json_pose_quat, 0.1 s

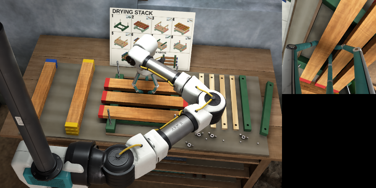R 582 -238 66, 0 0 -100, -100 -1 0, 51, tips 0 -50 199, 16 16 197, -17 16 197. Base. Camera -348 -327 1302, 59 7 -81, 10 -99 -1
{"arm": {"position": [0.582, -0.238, 0.066], "rotation": [0.000, -0.710, 0.704, 0.001], "gripper": 0.051, "thumb": [0.000, -0.050, 0.199], "index": [0.016, 0.016, 0.197], "middle": [-0.017, 0.016, 0.197]}, "base": [0.000, 0.000, 0.000]}

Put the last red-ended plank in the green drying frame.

{"arm": {"position": [0.582, -0.238, 0.071], "rotation": [0.001, -0.710, 0.704, 0.001], "gripper": 0.054, "thumb": [0.000, -0.051, 0.199], "index": [0.020, 0.016, 0.197], "middle": [-0.019, 0.015, 0.197]}}
